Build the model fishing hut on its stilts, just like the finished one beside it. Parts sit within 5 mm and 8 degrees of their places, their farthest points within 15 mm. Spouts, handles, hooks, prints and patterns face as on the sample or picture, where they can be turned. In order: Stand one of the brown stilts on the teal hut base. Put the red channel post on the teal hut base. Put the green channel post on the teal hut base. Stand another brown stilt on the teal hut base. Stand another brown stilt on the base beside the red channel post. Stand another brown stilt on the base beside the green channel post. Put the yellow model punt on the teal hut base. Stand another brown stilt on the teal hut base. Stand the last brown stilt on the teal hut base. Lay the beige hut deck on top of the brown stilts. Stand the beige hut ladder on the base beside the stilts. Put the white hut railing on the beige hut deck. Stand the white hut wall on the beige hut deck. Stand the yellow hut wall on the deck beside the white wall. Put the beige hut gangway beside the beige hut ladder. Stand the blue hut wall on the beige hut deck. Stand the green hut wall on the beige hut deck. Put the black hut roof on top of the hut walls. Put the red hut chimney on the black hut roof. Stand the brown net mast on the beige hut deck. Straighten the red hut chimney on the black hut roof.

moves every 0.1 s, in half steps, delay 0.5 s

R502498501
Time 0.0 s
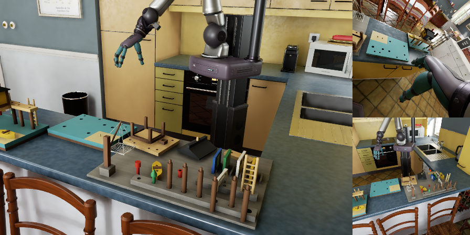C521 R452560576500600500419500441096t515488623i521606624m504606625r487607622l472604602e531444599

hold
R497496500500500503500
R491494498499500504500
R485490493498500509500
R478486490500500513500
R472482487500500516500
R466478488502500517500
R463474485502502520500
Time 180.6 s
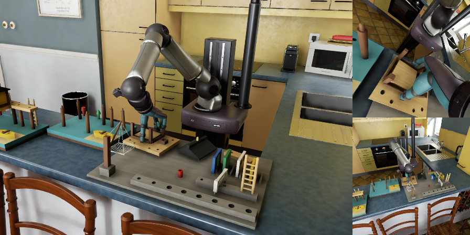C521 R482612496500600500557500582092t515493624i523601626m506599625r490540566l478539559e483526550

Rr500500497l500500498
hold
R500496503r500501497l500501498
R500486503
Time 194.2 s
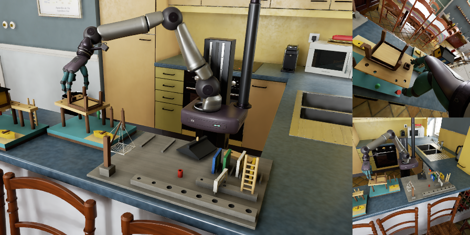C521 R401582538501600500445500417079t515507625i523604625m507598626r490540566l479539560e497510582

hold
Rt500502500
Rt500502500
hold
hold
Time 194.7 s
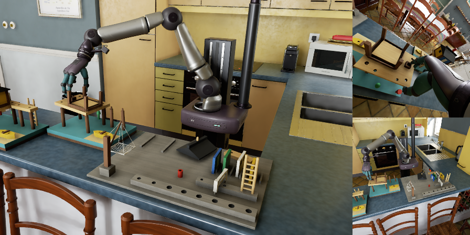C521 R401583539501600500445500417074t515512625i524604625m507598626r490540566l479539560e497510582

Rt500499500i500497501m500499500
R503504500t500507499i500493502m500495500r500500498l500500498
R503510500t501516498i500489503m499490500r500500497l501500497
R503516500502502501500t501521496i499486503m499488499
R504522501t501518496i499484502m500489499r500500497l501501497
R504526501t501514497i499482501m500490499r500500497
R505532504t500509498i499481500m500492499l500500498
R505536507t500507498i499480500m500493499r500500497l500500498
R505540507t500506498i499479500m500494499l500500498
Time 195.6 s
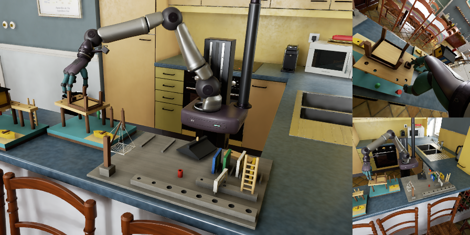C521 R401584538500600499444499417058t516523624i524602626m506591625r490540564l479539558e497510582

R505544507t500505499i500479501m500494500r500501497l500501498
R506548508t500504500i500479501m500495500l500501498
R506550508t500504500i500480501m500496500r500501498l500501498
R506550508510498490500t500504499i499479501m500496499r500501498
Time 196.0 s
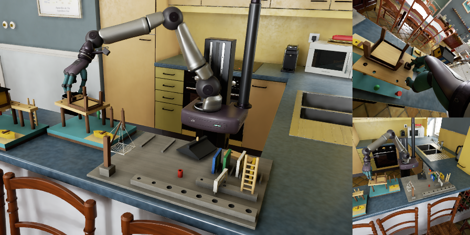C521 R401584538498600497444496417032t517541620i523598625m506579624r490540561l479539555e497510583

Rt500504499i499478501l500501499
Rt500503499m500497499r500501499
Rt500503499i499478500r500502499
Rm500498500
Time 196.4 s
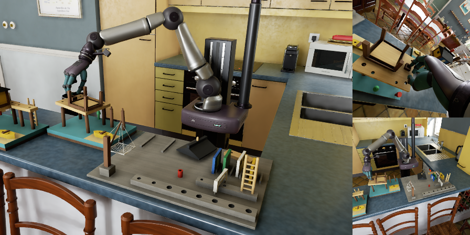C521 R401585538496600495444494418022t517546619i523593624m506572624r490541558l478540553e497510583

Rm500498500
R505544507t500501500i500480501
R506526508t500501500i500480501m500498500r499500500
R505508507t500502500
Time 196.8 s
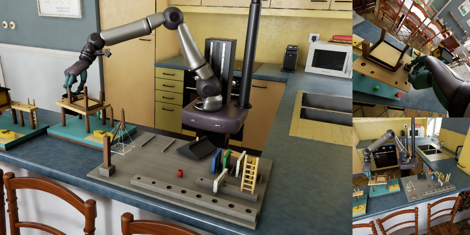C521 R401585538495600494444492418014t517550618i523592624m506568623r490542556l478542551e497510584

R506504505i499479500
hold
hold
hold
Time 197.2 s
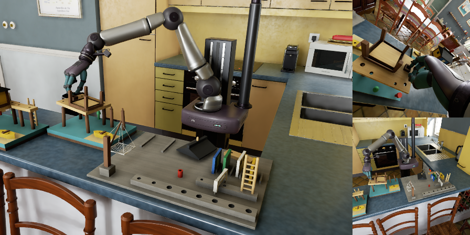C521 R401585538496600494444493418010t517552617i523589623m506566623r490543556l478542551e497510584

hold
hold
hold
hold
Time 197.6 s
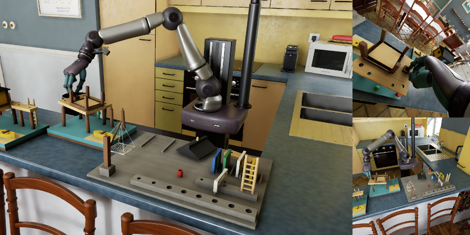C521 R401584538499600497444497417003t517554617i524580625m506565623r490543556l478542551e497510583

hold
hold
hold
hold
